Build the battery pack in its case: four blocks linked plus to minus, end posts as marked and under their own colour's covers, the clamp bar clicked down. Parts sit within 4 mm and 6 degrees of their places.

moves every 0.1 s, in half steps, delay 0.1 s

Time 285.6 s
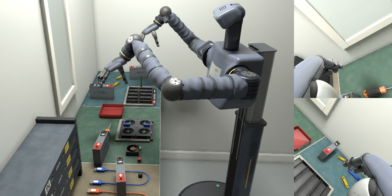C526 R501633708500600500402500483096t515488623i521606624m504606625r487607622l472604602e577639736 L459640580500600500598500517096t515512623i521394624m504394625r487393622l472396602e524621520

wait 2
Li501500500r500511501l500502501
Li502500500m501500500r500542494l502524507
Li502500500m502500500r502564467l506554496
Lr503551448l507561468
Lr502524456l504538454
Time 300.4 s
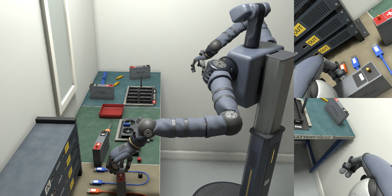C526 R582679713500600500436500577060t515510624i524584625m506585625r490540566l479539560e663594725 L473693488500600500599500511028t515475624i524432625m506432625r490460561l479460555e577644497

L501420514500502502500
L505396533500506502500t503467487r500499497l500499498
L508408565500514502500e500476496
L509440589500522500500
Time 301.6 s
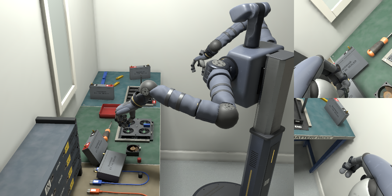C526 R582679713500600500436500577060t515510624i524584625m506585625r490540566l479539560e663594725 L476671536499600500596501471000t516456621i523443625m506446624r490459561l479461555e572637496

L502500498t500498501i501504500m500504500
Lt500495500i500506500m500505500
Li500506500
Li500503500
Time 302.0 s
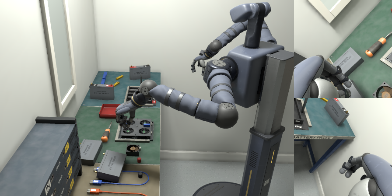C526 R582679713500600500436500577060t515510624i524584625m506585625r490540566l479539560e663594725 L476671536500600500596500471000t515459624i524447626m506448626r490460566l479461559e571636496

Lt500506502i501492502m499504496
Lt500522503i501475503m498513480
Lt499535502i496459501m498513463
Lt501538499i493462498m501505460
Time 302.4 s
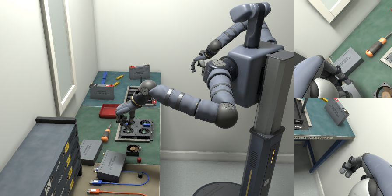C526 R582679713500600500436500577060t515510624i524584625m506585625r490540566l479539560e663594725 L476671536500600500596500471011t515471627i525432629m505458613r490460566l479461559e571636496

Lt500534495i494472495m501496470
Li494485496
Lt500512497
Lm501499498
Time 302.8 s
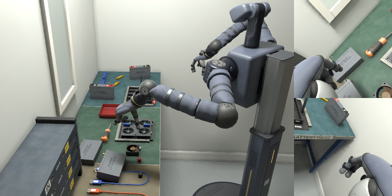C526 R582679713500600500436500577060t515510624i524584625m506585625r490540566l479539560e663594725 L476671536500600500596500471067t515509624i517398625m506458575r490460566l479461559e571636496

hold
hold
hold
L496502500498494500500t500494501i500506501
L492504501496486502500t500488501i500512501
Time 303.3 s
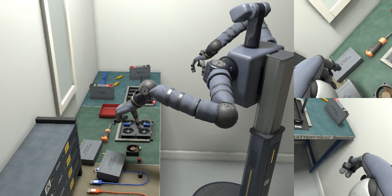C526 R582679713500600500436500577060t515510624i524584625m506585625r490540566l479539560e663594725 L476671536500600500596500472071t515512623i516396624m507457574r490460566l479461559e571636496

L488508501494476501500t500486501i500512500
L482512500492468501500t500487500
L478512498490466501500t500487500i500508499
L478512498490464501500t500487500i500512500e461494506
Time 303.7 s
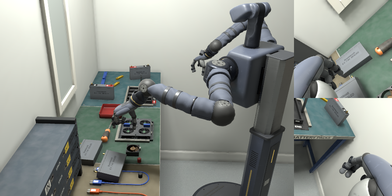C526 R582679713500600500436500577060t515510624i524584625m506585625r490540566l479539560e663594725 L472674535500600493600500495045t515494624i516411625m507457574r490460566l479461559e566633496

L480514500490464501500t500487500i500513500
L478514500490464499500t500489500i500512500
L478512498490464499500t500491500i500512500
L478512498490464497500t500492500i500511500
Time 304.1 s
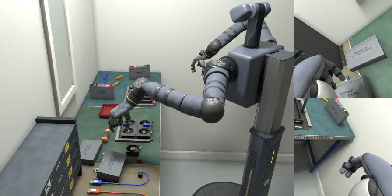C526 R582679713500600500436500577060t515510624i524584625m506585625r490540566l479539560e663594725 L467677535503599486597500522023t515480624i516428625m507457574r490460566l479461559e556631498

L478512498490464497500t500491500i500510500
L478514500490464497500t500491500i500505500
L478514498490464495500t500497500i500503500
L476514498490464495500t500499500
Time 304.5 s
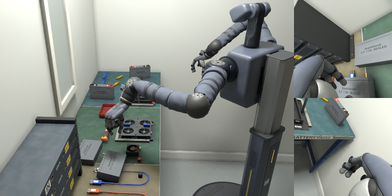C526 R582679713500600500436500577060t515510624i524584625m506585625r490540566l479539560e663594725 L463680534511598481587500548009t515471624i516436625m507457574r490460566l479461559e543629503

L476512498492464495500t501494498i501509498m500499499r500500499e443502532
L478512498493464493500t500498500i499500500m499499500r501500500
L478512498493464493500t500493498i500507498m500500499r500500499
L476514498493464493500t499502501i499496501m500500501r500500501
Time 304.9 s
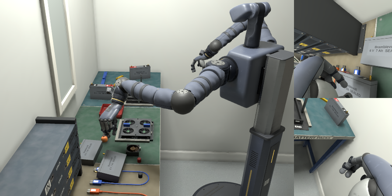C526 R582679713500600500436500577060t515510624i524584625m506585625r490540566l479539560e663594725 L459682533519596480573499568005t516468624i516440625m506456574r490460566l479461559e533629509

L476514498493464493500
L476514498493464493500
L478514496495466491500
L478512496495466491500
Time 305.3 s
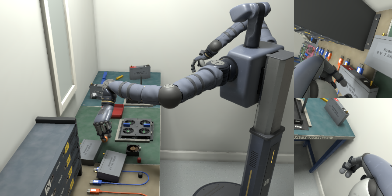C526 R582679713500600500436500577060t515510624i524584625m506585625r490540566l479539560e663594725 L454685533530594482551500586007t515469624i515438625m507456574r490460566l479461559e521628518

L476512496495464491500
L476514496497464492500
L478522496497468492500
L482528494499472494500
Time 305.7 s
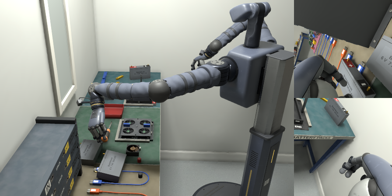C526 R582679713500600500436500577060t515510624i524584625m506585625r490540566l479539560e663594725 L449689532542590490523500597008t515469624i515438625m507456575r490460567l479461559e509628533

L488532495498482496500
L494532497498490498500
L498520500
L500506500
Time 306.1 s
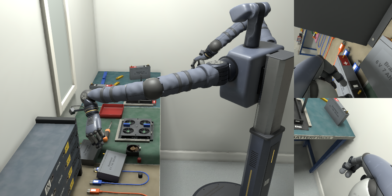C526 R582679713500600500436500577060t515510624i524584625m506585625r490540566l479539560e663594725 L447696532545589494514500599008t515469624i515438625m507456575r490460567l479461559e505630541

hold
hold
hold
L500520500
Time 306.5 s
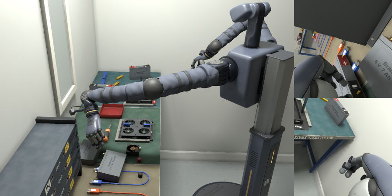C526 R582679713500600500436500577060t515510624i524584625m506585625r490540566l479539560e663594725 L447696531544589494514500599008t515469624i515438625m507456575r490460567l479461559e505630540

L502538500
L506540499
L510532499
L512526499502500502500
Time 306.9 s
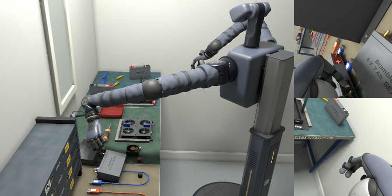C526 R582679713500600500436500577060t515510624i524584625m506585625r490540566l479539560e663594725 L448703531544589494514500599008t515469624i515438625m507456575r490460567l479461559e504632542

L510518499
L506510499
hold
Li500499500
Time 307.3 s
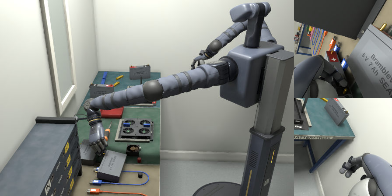C526 R582679713500600500436500577060t515510624i524584625m506585625r490540566l479539560e663594725 L449707531544590494514500599008t515469624i515438625m507456575r490460567l479461559e505632540

hold
L500498500t500495500i500504500
Lt500494500
Li500505500
Lt500495500i501505500
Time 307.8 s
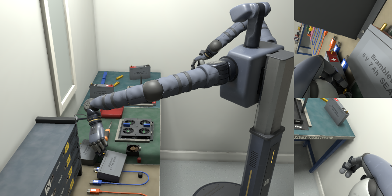C526 R582679713500600500436500577060t515510624i524584625m506585625r490540566l479539560e663594725 L449706531544590494514500599002t515465625i516442626m507456575r490460567l479461559e505632540

Lt500500499i500505500
Lt500501500i501506500
Lt501493498i501507498r500500499
Lt502479493i503518491m500500497r500500497l500499498
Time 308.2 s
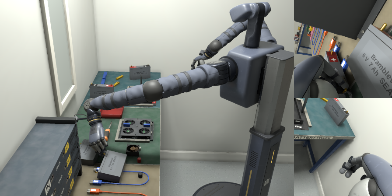C526 R582679713500600500436500577060t515510624i524584625m506585625r490540566l479539560e663594725 L449706531544590494514500599000t515465624i516445626m507456575r490460567l479461559e505632540

Lt504470487i506527485l501500497
Lt504470486i506527484m500500497r500500497l501500497
Lt503471486i506527485m500500497r500500497l501500497
Lt502475488i505524487m500500497r500500497
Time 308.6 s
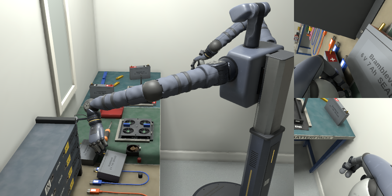C526 R582679713500600500436500577060t515510624i524584625m506585625r490540566l479539560e663594725 L449707531544590494514499599000t514457623i518453623m507456571r490460563l479461556e505632541

Lt506477488m500500497r500500497l500500498
Lt507474486i504521487m500500497r500500497l500500498
Lt504504502i499495503m500500506r500500505l500500505
hold
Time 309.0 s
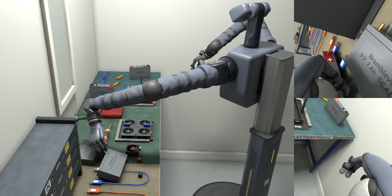C526 R582679713500600500436500577060t515510624i524584625m506585625r490540566l479539560e663594725 L449707532544590494514499599000t510457622i518454622m507456568r490460560l479461554e505632541

Lt505499501i499497502l500500505
Lt503483494i502510495m500500499r500499500l500499500
Lt502470487i505523487m500500497r500500497l500500497
Lt501476490i503519490m500500498r500500498l500500498
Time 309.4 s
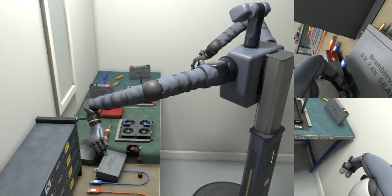C526 R582679713500600500436500577060t515510624i524584625m506585625r490540566l479539560e663594725 L449707531544590494514499599000t517462625i518450624m507456573r490460565l479461559e505632541

L506494499498504500500t500494498i500504499m500500501r500500501l500500501
L510492499498508498500t503507501i498488503m500500503r500500502l500500502
L508492499t503509501i497484503m500500502r500500502
L504494498500502500500t500507500i497484503l500500501
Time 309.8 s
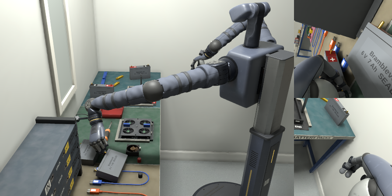C526 R582679713500600500436500577060t515510624i524584625m506585625r490540566l479539560e663594725 L450706531544589492517500598000t516466625i517446625m507456574r490460565l479461559e506632539

L502496500i499490501
Li499496500
Lt500499500
Lt500499500
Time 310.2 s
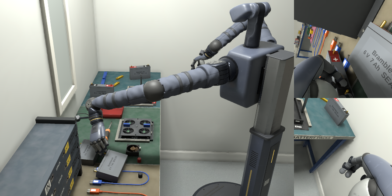C526 R582679713500600500436500577060t515510624i524584625m506585625r490540566l479539560e663594725 L451706531544589492518500598007t515469625i515438625m507456574r490460566l478461559e506632538

Li500501500
L502502502500504500500
L504502504502506500500
L504502504
L502500502500502500500
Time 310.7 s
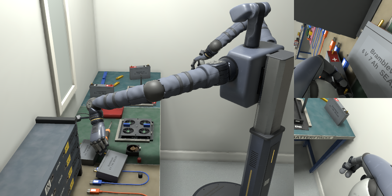C526 R582679713500600500436500577060t515510624i524584625m506585625r490540566l479539560e663594725 L451706532544590491520499598006t515468625i515439625m507456574r490460566l479461559e506631538

hold
hold
Lt500494500i501504500
hold
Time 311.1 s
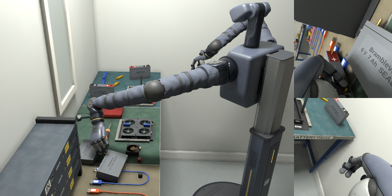C526 R582679713500600500436500577060t515510624i524584625m506585625r490540566l479539560e663594725 L451706532544589491521500598004t515467625i516439625m507456574r490460566l479461559e506631538

Li501504500
Lt500499499i500504500
Li500504500
Lt500492498i500505498
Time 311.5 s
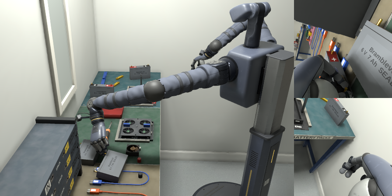C526 R582679713500600500436500577060t515510624i524584625m506585625r490540566l479539560e663594725 L451706532544589491521500598000t515464625i516443626m507456574r490460566l479461559e506631538

Lt502479493i503517493m500500497r500499498l500500498
Lt502475490i504521489r500500497l501500497
Lm500500497
Li504523489m500500497r500500497l501499497
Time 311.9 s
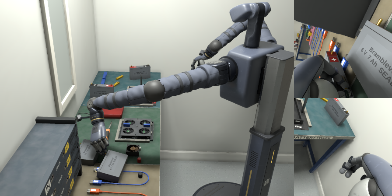C526 R582679713500600500436500577060t515510624i524584625m506585625r490540566l479539560e663594725 L451706532544589491521500598000t515459624i517445625m507456572r490460563l479461557e506631538

Lt502478490m500500497r500500497
Lt503477490i504524489m500500497l500500498
Lt503476489i504525488m500500497r500500497l500500498
Li505525487m500500497l500500498
Lt503475489i505526487m500500497r500499497l500499498
Lt504474488i505526486m500500497l500499498
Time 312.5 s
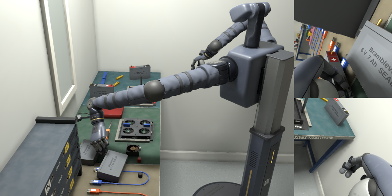C526 R582679713500600500436500577060t515510624i524584625m506585625r490540566l479539560e663594725 L451706532544589491521500598000t515459624i517445625m507456566r491460559l479460553e506631538

Li505527486m500500497r499499498
L504494498500500502500t504473487m500499498r499499499l500499499
L510482497501500506500t504472486i506528485
L514474497503500510500t504470485i506529484r500498499
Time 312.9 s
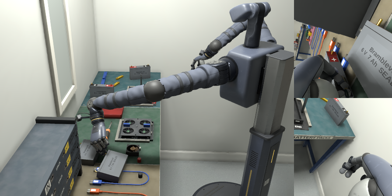C526 R582679713500600500436500577060t515510624i524584625m506585625r490540566l479539560e663594725 L451706532543590491521500598000t516459624i516445625m507456563r490459557l478459551e507631537

L517474496503500510500
L519476496503500508500t504473485
L520476496503498508500t499501502i500500502m499501511r500502510l501503508
L520478496503500510500
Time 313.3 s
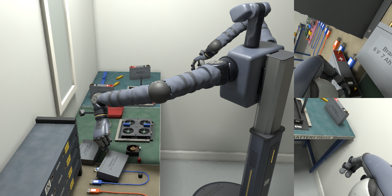C526 R582679713500600500436500577060t515510624i524584625m506585625r490540566l479539560e663594725 L454700531536593493521499598000t515456623i517448624m507455563r490457556l478458551e512628529

L519478496501500510500i500502500
L520478496501500510500t501486495i502515494m500500502r500500501l500500501e527500469
L520482496501500508500t503477490i504523490m500500497r500500497l500499498e527502469
L514490497502500504500t503476489i504523489l501500497e516502481
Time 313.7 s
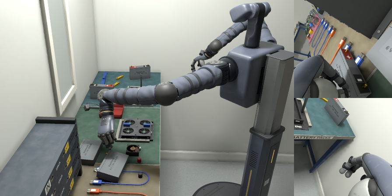C526 R582679713500600500436500577060t515510624i524584625m506585625r490540566l479539560e663594725 L458696531529596494521500598000t515458625i516448626m506456574r490459565l479461559e518627521

Lt502486494i503514494m500500497r500500497l501499497
Lt501496498i501505498m500500497r500500497
L498500500500500500500t501497498i500503499l500500498
L492504501500500504500t501500499i500501500r500500499l500500499
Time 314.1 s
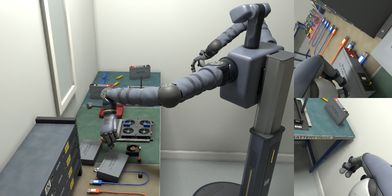C526 R582679713500600500436500577060t515510624i524584625m506585625r490540566l479539560e664594725 L460694530527596495521500598000t514458624i518448626m506456569r490459561l479460555e520627519

L483510504501502506500t500506500i499494501m500500503r500500502l500500502
L471520507503502510500t501511500i499489500m500500506l500500504
L463526508503502512500t500511500i498489500
L471526507501502510500r500500502l500501502
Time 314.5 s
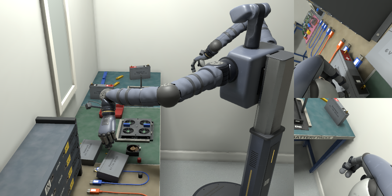C526 R582679713500600500436500577060t515510624i524584625m506585625r490540566l479539560e664594725 L456697531522597496522500598000t514463624i517443626m506456571r490459562l479460557e519628520

L485524505501502506500t500503500i499497500r500500502l500500502
L496514500502500504500
L500504500i499500500r500500502
L500500500
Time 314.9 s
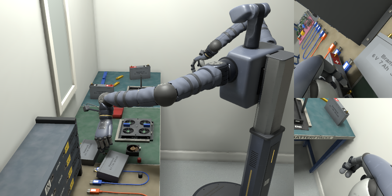C526 R582679713500600500436500577060t515510624i524584625m506585625r490540566l479539560e664594725 L451702532517598496523500597010t515470624i516436626m506456574r490460564l478461559e517628522

Lt500499501
hold
L502506500t500499500
L504514498
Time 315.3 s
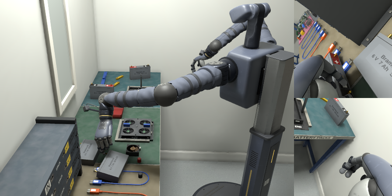C526 R582679713500600500436500577060t515510624i524584625m506585625r490540566l479539560e664594725 L451702532517599496523500597009t515469625i515436626m506456574r490460566l478461560e517628522

L504516498
L502516500
L502518500
L502518498
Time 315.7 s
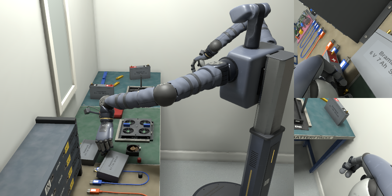C526 R582679713500600500436500577060t515510624i524584625m506585625r490540566l479539560e664594725 L452706532517599496523500597008t515469624i515436626m506456574r490460566l479461560e516628523

L502510498
L502502500
hold
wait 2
Lt500496500i500506500
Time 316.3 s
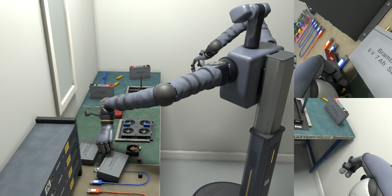C526 R582679713500600500436500577060t515510624i524584625m506585625r490540566l479539560e664594725 L452708532517599496523500597008t515469624i515436626m506456574r490460566l479461560e516628523

L502500498
Lt500496500i501507500
L502500500498502500500t500496500i501507499
Lt500496500i501507499
